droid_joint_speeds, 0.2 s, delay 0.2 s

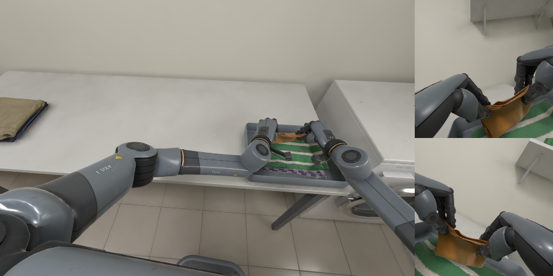R joints 6 54 -24 86 -72 5 137, 629 -283 917, 50 29 -82, 84 7 54, 1, tips 16 33 125, 24 50 125, 6 51 127, -13 47 121. L joints 53 11 -86 66 -31 -50 134, 629 -186 915, 51 -45 -74, -84 -7 -54, 1, tips 16 -34 125, 24 -50 125, 6 -53 126, -13 -48 121. Torso joints 717. Base. Head 9 52. Camera 125 11 1465, 61 9 -78, 15 -99 0

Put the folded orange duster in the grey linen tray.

[0.00, 0.07, -0.05, 0.03, 0.00, -0.04, 0.07, 1.00, 0.000, 0.000, 0.000, 0.000, 0.000, 0.000, 0.000, 0.000, 0.000, 0.000, 0.000, 0.000, -0.01, 0.01, 0.00, 0.02, -0.01, -0.01, 0.00, 1.00, 0.000, 0.000, 0.000, 0.000, 0.000, 0.000, 0.000, 0.000, 0.000, 0.000, 0.000, 0.000, 0.000, 0.000, 0.000, 0.00, 0.00, 0.00]
